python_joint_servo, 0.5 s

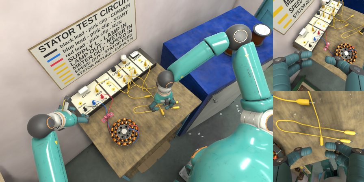R joints 148 59 -120 114 -55 57 2, 429 -94 50, -10 11 -99, -47 -88 -5, 29, tips 0 -24 130, 12 22 130, -12 22 131. L joints 115 71 -60 73 -69 84 -125, 637 215 216, 23 -46 -86, -92 -39 -4, 29, tips 0 24 130, 12 -23 131, -12 -22 131. Torso joints 385. Base. Camera 253 241 942, 34 -32 -88, -73 -68 -3
right.servo_j([2.588, 1.035, -2.087, 1.996, -0.968, 0.997, 0.039])
right.gripper.move(0.029)
right.move_thumb(0.000, -0.024, 0.130)
right.move_index(0.012, 0.022, 0.130)
right.move_middle(-0.012, 0.022, 0.131)
left.servo_j([2.004, 1.233, -1.046, 1.268, -1.196, 1.473, -2.182])
left.gripper.move(0.029)
left.move_thumb(0.000, 0.024, 0.130)
left.move_index(0.012, -0.023, 0.131)
left.move_middle(-0.012, -0.022, 0.131)
torso.move(0.385)
base.move(0.000, 0.000, 0.000)

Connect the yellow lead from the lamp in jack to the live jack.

right.servo_j([2.573, 0.975, -2.108, 1.993, -1.015, 0.988, 0.113])
right.move_index(0.012, 0.022, 0.131)
left.servo_j([1.999, 1.233, -1.047, 1.268, -1.196, 1.470, -2.183])
left.move_thumb(0.000, 0.023, 0.130)
torso.move(0.386)
